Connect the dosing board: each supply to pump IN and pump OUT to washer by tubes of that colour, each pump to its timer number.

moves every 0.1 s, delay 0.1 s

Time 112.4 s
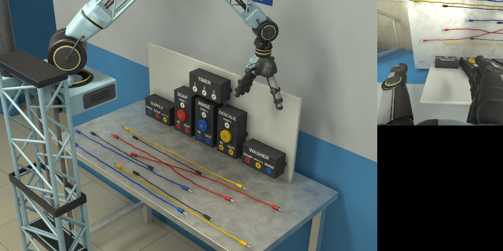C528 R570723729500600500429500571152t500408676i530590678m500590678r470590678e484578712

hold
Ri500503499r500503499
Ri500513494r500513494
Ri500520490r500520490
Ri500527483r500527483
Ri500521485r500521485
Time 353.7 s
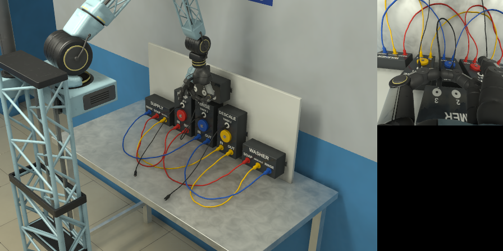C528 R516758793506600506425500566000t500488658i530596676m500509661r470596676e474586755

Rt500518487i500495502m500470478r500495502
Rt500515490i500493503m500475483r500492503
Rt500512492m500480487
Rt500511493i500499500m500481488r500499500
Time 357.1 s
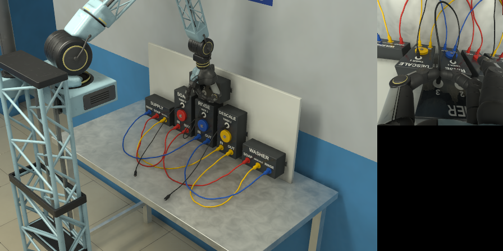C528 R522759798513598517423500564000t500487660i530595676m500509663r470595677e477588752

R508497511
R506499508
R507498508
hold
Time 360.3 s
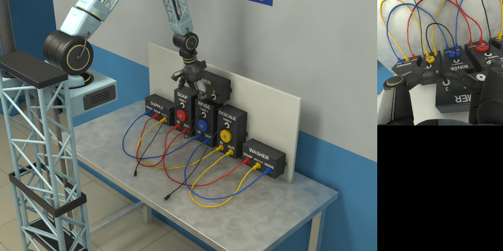C528 R507753787521597510464498593017t500479658i530619662m500519660r470625656e456577763

R445526475501529501500i500506494
R444526475501529501500e491514524
R445525475500529502500i500507494
R445526475500529502500
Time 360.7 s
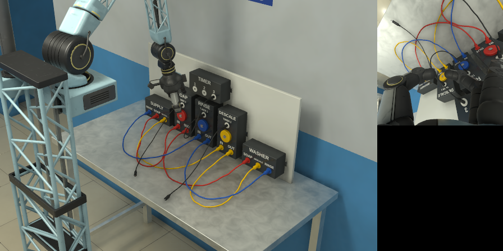C528 R483763777522597502507496600017t500479658i530619662m500519660r470625656e452582773

R446527477501529502500i500504497
R447527477501529502500i500503497
R451529480501530502500
R456531483502530502500e533540508
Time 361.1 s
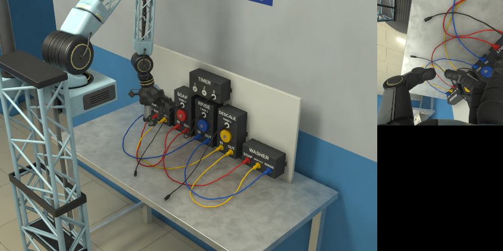C528 R463773768520598495544496590017t500479658i530623658m500519660r470625656e456590778

R462533489502530501500e537545505
R470534494502530501500e537548502
R478536499502530501500e535550500
R484538503502531501500e535550497
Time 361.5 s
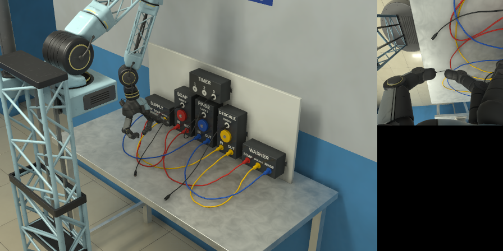C528 R446789762515598489582494557017t500479658i530625657m500519660r470625656e473614782

R489540506502531501500e533551494
R492540508502530500500e532551491
R494539508502527500500
R495536508502523500500
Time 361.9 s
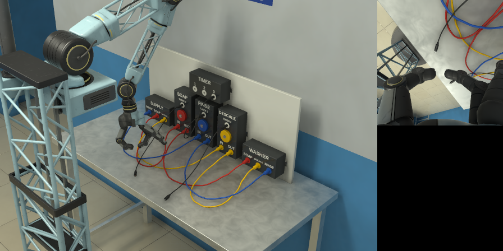C528 R441806765509599486599493515017t500479658i530625656m500519660r470625656e486636780

R497533505501514500500
R498529502501506500500
R499517500
R500506499
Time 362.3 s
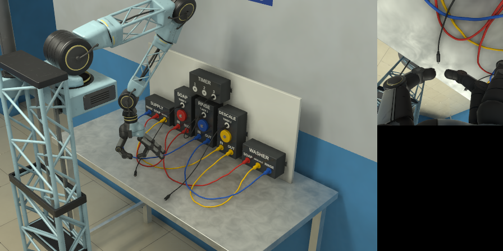C528 R440819767506599485600493496017t500479658i530625657m500519660r470625656e490649779

hold
hold
hold
R500509503500499500500
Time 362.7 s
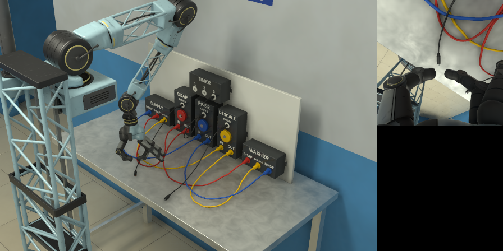C528 R440820767506599486600493497017t500479658i530625656m500519660r470625656e490650778

R501520506500498500500
R501527508500497500500e497526507
R501527508500497500500e497526506
R500523505500498500500
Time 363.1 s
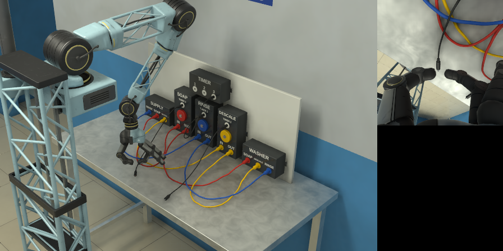C528 R440828769507599486600493500017t500479658i530625656m500519660r470625656e489659781

R499518502
R500515501
R500514500
R501508500
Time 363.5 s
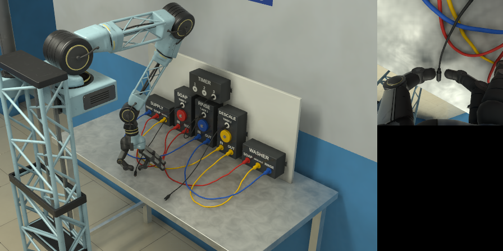C528 R440836770507599486600493501017t500479658i530625656m500519660r470625656e488664782

hold
Ri500499501
Rt500501501m500498500
Rt500504501m500495500
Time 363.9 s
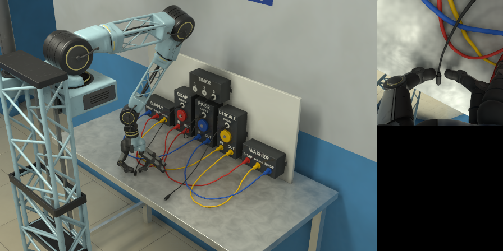C528 R440837770507599486600493501017t500479657i530626656m500519660r470625656e488666782

Rm500495500
Rt500504500m500495500
Rt500504500m500495500
Rm500495500
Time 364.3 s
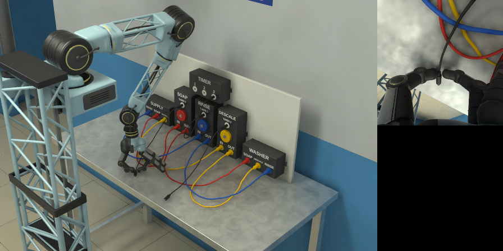C528 R440837770507599486600493501006t500484658i530626656m500513660r470625656e488666782

R500501500t500503500m500495500
Rt500501500m500500499
R500499500t500502499i500496503m500494497r500498502
R500490499i500494505r500497503
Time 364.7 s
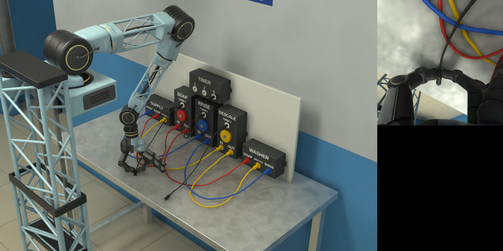C528 R440837770507599486600493501003t500485658i530626656m500511660r470625657e488666782

R500481499i500494505r500496504
R500476500t500503498m500494497r500495504
R500478500t500504498i500496503m500494497r500495504
R500486500i500496504m500493497r500495504
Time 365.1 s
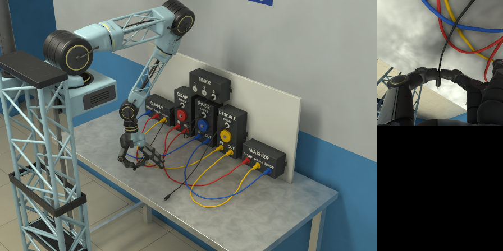C528 R440829770507599486600493501000t500485658i530619661m500509660r470619662e488657782

Rt500505497i500495504m500493496r500495504
Rt500506497i500493505m500492495r500494505
Ri500496503m500491495r500494504
Rt500506497i500494504m500490494
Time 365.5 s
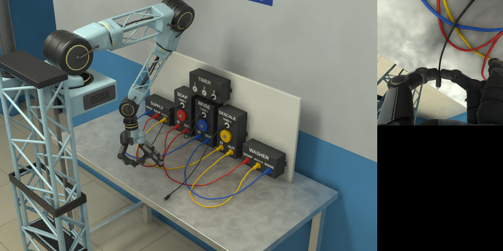C528 R440827770507599486600493501000t500486658i530613666m500509660r470612667e488656782

hold
Rt500507496i500495503m500489493r500495503
R500499500500499500500t500508496i500495503m500488493r500494504
R500495500500494500500i500495503m500487492r500493504e498494502
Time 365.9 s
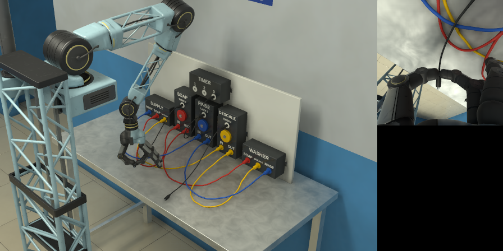C528 R440827770507599486600493501000t500486658i530608669m500509660r470608669e487656782

R500490500500488500500t500508495i500495503m500486491e494490505
R500484500500482500500t500509495i500495502m500485491r500496502e487482511
R500478500500477501500i500496502m500484490e484474512
R506468504499474501500i500499501e483460509
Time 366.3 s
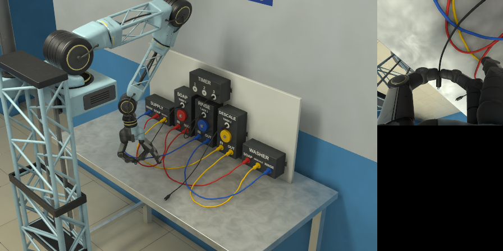C528 R440822770509599488597493521000t500486658i530601673m500509660r470602673e485652785

R511459508499473501500t500510494i500502499m500483489r500501499
R516454510499475501500i500503498r500503498
R516454511498477501500t500511494i500504498m500482488r500504498
R517453512498477501500t500511493i500504498m500481487r500504498
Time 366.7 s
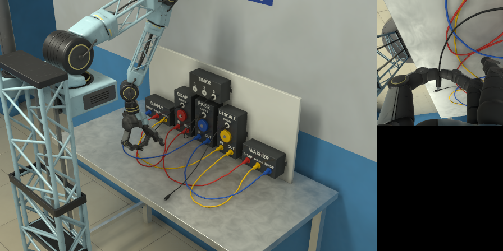C528 R446803774512599491580495560000t500486658i530604672m500509660r470603672e472624789

R518453512498477502500t500512493
R518453512498477502500m500480486
R518452513498476502500
R519450513499475501500t500513492m500478484
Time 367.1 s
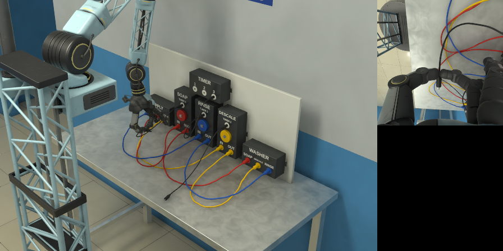C528 R453785779512599493559498581000t500487658i530606671m500509660r470606671e458605788

R521448514499474501500
R523446514498473502500i500499500m500477483r500499501
R526449515497471502500
R529458516497470501500t500514491i500498501m500476482r500498501
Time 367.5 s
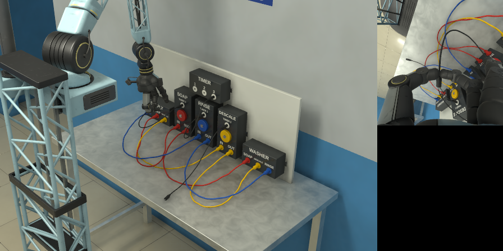C528 R463760786511599497517501599000t500487658i530605671m500509660r470605671e432578781

R533469516498470500500
R537480515498470500500t500515491i500498501m500475481r500498501
R540491514498469500500t500515490i500498501m500474480e517501492
R542502515498469500500
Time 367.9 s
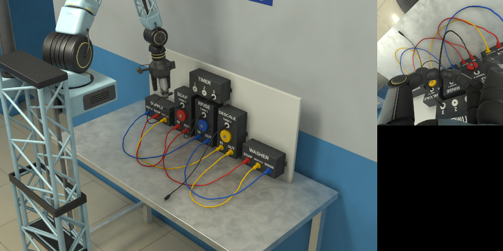C528 R478750792511599499472504596000t500487658i530603672m500509660r470603672e433574775

R544510515498470500500t500516490i500498501m500473479r500498501
R545515514498471500500
R542515513499474500500t500517489i500498501m500472478r500497501
R536513513500479499500i500498501m500471477
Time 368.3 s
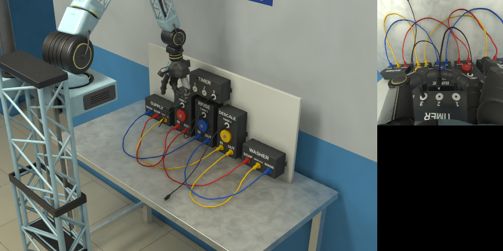C528 R496755799511599500434507575000t500487658i530601673m500509660r470601673e449581774

R529510514500485499500
R523507516t500518488i500498501m500470475r500499501
R516505514
R508502508t500519487i500498501m500469474r500498501
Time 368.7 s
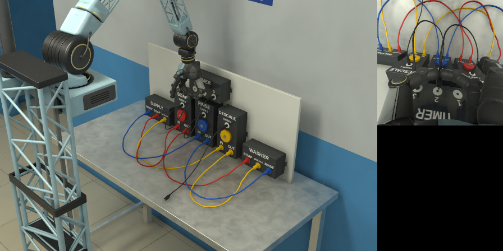C528 R506759804511599501425508566000t500487658i530600674m500509661r470600674e455586774

hold
Ri500497501m500468472r500498501
R499500500500499500500
Rt500520486i500498501m500467471r500498501
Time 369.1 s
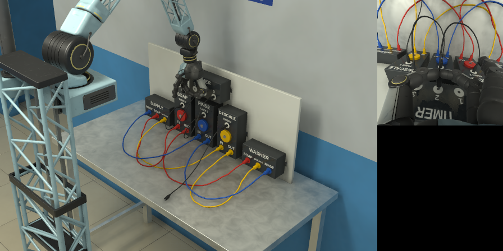C528 R507759805512599502425508566000t500487658i530596675m500509660r470597675e456587775

R500500500
hold
Ri500499501r500498501
R502502500499500499500
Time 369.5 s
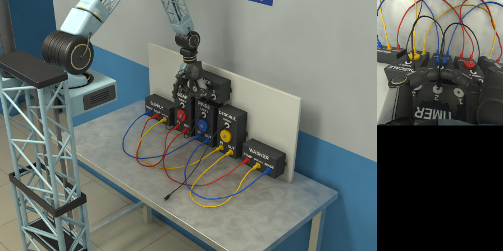C528 R507759805512599502425508565000t500487658i530596676m500509660r470596676e456587775

R505506502497501497500
R507508505496501496500
R508507507497500497500
R507506505
